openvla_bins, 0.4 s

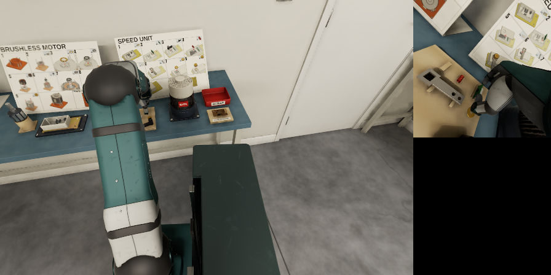R -283 -134 944, 0 67 74, -21 -72 66, 18, tips 17 23 107, 17 69 108, 6 43 68. Base. Head -92 48. Camera 641, 0 -67 -74

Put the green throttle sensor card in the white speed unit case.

139 112 95 128 130 128 9 129 129 128 129 126 127 128 129 127 128 128 128 128 128
